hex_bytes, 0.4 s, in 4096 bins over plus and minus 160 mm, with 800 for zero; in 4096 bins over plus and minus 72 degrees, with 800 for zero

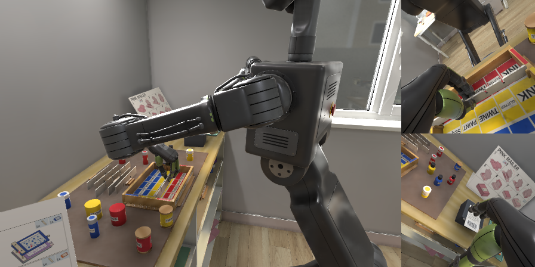R 141 251 1126, 1 100 0, -97 1 23, 96, tips 15 -12 123, 21 106 124, 4 106 125, -13 107 122, -28 104 102. L -120 444 775, 4 100 1, -98 4 21, 0, tips 15 -41 124, 23 -53 125, 7 -54 124, -10 -42 56, -22 -41 51. Base. Camera 1301, 0 33 94, 100 0 0

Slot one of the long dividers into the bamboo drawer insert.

8008008008008008000008008008008008008008008008008008008008008008007F480387D7FA82B800FE9800800800800800800800800800800800800800800800800800800
